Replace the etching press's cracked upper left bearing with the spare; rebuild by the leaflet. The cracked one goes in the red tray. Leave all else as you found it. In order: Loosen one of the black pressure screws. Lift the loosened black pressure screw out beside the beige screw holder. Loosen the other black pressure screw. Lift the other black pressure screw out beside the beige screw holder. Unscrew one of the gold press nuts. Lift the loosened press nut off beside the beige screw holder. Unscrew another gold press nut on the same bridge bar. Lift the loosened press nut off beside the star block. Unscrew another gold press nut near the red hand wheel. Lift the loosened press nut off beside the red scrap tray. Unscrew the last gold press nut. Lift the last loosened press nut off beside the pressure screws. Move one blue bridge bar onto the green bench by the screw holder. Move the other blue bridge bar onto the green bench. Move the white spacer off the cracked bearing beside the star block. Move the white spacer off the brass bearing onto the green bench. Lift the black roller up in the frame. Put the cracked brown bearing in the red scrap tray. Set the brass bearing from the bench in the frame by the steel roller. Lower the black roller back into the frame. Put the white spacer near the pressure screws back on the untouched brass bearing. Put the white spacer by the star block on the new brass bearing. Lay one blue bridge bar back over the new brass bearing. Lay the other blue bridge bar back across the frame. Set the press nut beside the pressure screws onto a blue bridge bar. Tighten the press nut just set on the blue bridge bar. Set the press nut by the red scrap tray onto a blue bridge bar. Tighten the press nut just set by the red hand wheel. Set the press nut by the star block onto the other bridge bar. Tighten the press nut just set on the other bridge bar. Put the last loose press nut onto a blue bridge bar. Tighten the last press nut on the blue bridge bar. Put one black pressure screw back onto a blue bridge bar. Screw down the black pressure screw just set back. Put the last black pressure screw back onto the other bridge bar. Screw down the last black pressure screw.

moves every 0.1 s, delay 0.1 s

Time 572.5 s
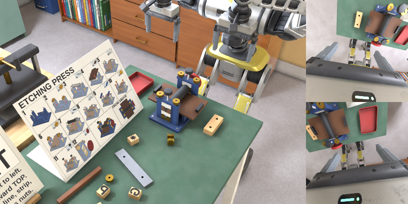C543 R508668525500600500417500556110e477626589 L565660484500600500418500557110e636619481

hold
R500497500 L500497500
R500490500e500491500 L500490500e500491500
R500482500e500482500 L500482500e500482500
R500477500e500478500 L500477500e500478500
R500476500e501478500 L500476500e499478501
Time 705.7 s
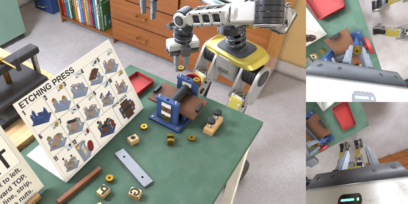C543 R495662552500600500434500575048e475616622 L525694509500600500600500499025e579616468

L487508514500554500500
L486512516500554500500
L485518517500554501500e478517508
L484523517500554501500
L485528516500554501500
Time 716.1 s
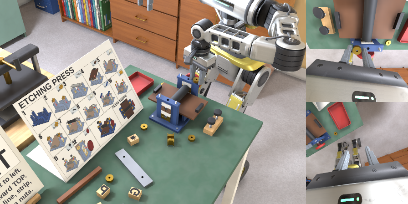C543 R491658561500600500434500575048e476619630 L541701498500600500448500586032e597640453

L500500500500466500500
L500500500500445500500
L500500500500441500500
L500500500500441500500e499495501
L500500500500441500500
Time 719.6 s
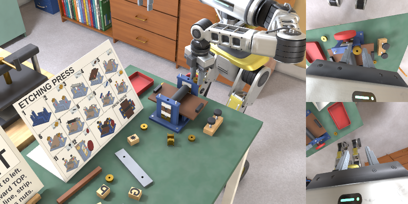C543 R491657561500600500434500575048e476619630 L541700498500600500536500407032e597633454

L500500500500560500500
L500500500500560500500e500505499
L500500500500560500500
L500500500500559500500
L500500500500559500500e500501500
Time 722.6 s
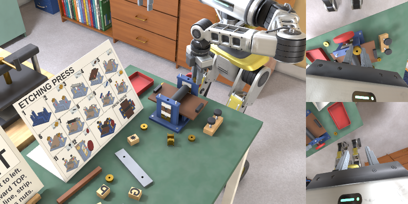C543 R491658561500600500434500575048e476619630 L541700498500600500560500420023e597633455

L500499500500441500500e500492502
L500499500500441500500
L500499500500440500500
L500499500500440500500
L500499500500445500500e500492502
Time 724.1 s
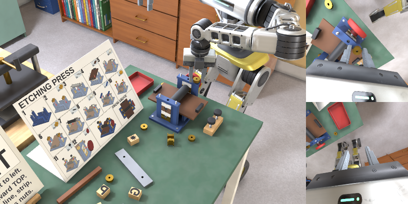C543 R491658561500600500434500575048e476619630 L541700498500600500592500460033e597631455

L500499500500560500500
L500500500500560500500
L500500500500560500500e500504499
L500500500500559500500
L500500500500559500500
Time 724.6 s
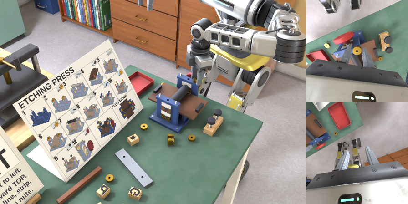C543 R491658561500600500434500575048e476619630 L540700498500600500515500401033e597634454

L500500500500560500500e500505499
L500500500500560500500
L500500500500559500500
L500500500501559500500e501504499
L500500500500560500500
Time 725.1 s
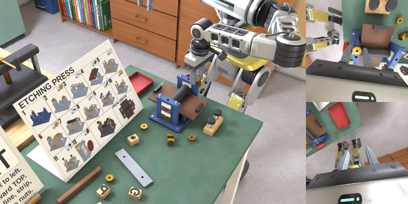C543 R491658561500600500434500575048e476619630 L541700498500600500417500444033e597636454

L500500500500560500500
L500500500500560500500e501503499
L500500500500559500500
L500500500500559500500
L500500500500560500500e499504500
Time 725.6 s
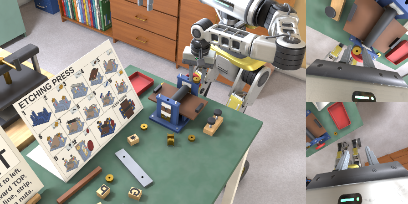C543 R491658561500600500434500575048e476619630 L540700498500600500419500559033e597639453

L500500500500560500500
L500500500500551500467
L500501500500510500500e499498501
L500500500500465500500
L500500500500444500500
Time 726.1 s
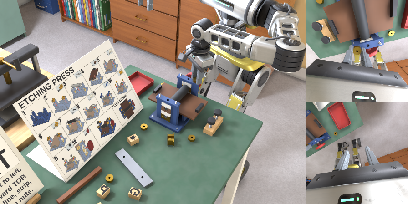C543 R491658561500600500434500575048e476619630 L541700498500600500439500580023e597639453

L500500500500440500500
L500500500500440500500e498495502
L500500500500441500500
L500500500500441500500
L500500500500440500500e500495501
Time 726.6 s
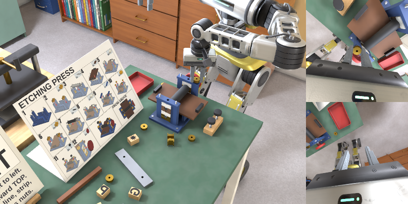C543 R491657561500600500434500575048e476618630 L541700498500600500402500481023e597637454

L500500500500440500500
L500500500500440500500
L500500500500440500500e500495501
L500500500500441500500
L500500500500441500500
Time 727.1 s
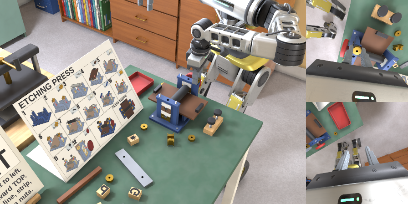C543 R491658561500600500434500575048e476619630 L541700498500600500475500403023e597635454

L500500500500440500500e500494501
L500500500500440500500
L500500500500440500500
L500500500500441500500e500493502
L500499500500441500500
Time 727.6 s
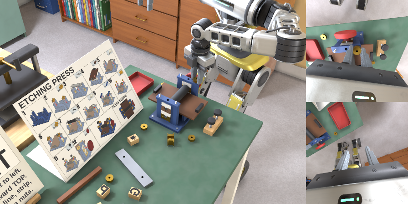C543 R491658561500600500434500575048e476619630 L541700498500600500576500435023e597632455

L500499500500440500500
L500498500500440500500
L500498500500440500500e500491502
L500498500500444500500
L500500500500466500500
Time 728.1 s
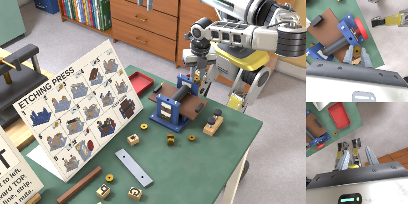C543 R491657561500600500434500575048e476618630 L541699498500600500592500539023e597628456

L500500500500488500500
L500500500
hold
L500499500
L500493500
L500486500500504500500
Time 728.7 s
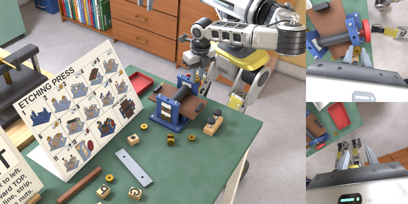C543 R491658561500600500434500575048e476618630 L541698498500600500588500548023e597627456

L502487499500524500500
L504491498500546500500
L508496497500557500500e510504497
L511500496500559500500
L514504495500558500500
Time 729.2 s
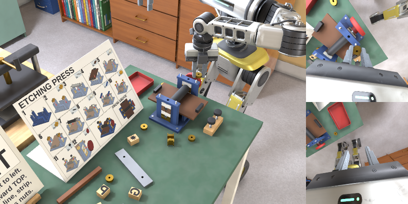C543 R491658561500600500434500575048e476619630 L543694497500600500598500482023e602629455

L517508493500558500500
L518512492500559500500e519513495
L519515493500559500500e520512496
L519519493500559500500e521514496
L519523492500558500500e520517497
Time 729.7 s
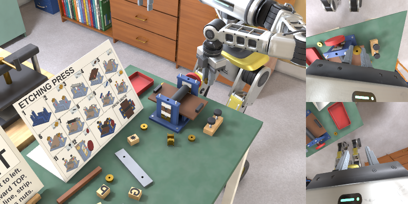C543 R491658561500600500434500575048e476619630 L552700493500600500528500404023e612636452

L518526493500558500500e518517498
L517528494500559500500e517515499
L514532494500559500500e514515499
L512535495500558500500e510515499
L508535497500555500500e503514499
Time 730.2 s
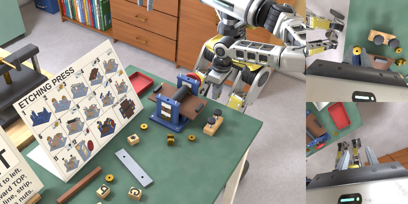C543 R491657561500600500434500575048e476619630 L561716489500600500427500431023e620645451

L505533499500548500500e497510499
L502523500500529500500e497509499
L500512500e499505499
L500506499
L500503500500500500500
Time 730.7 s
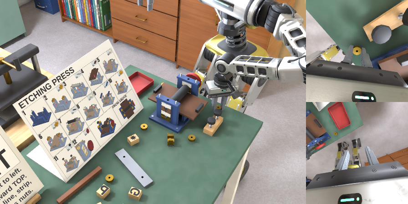C543 R491658561500600500434500575048e476619630 L563729489500600500402500481023e619649451

L500501500
hold
L500501500
hold
L500501500500500500515
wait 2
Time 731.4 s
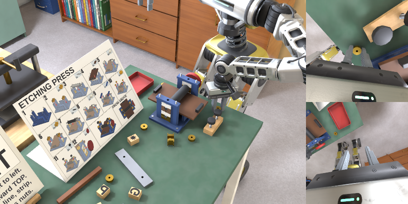C543 R491658561500600500434500575048e476619630 L563729489500600500402500481038e619649451

hold
L500498500
L500491500
L500482500
L500473500
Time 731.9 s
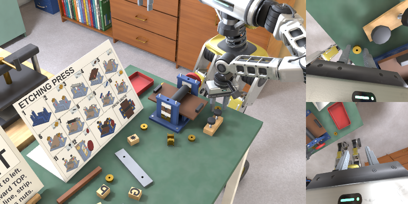C543 R491658561500600500434500575048e476619630 L563725489500600500402500481038e620648451

L499467501500499500496
L492458504500491500500
L483452507500481500500e485474502
L470454513500476500500
L459462519500474499500
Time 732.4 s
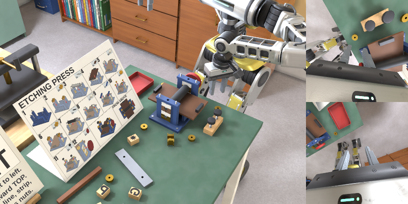C543 R491657561500600500434500575048e476619630 L556703492499600500409500459034e615636452

L452474523500473499500
L451486523500472500500
L462499518500473501500
L475511511500476501500e472498509
L488517505500485501500
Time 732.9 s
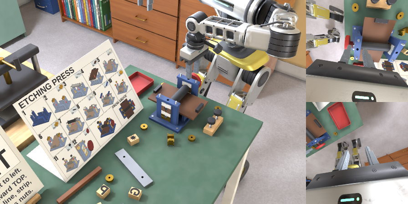C543 R491657561500600500434500575048e476619630 L534698502501600500440500420034e589630458

L496517501
L500514500
L501509500500500500500
hold
L500501500
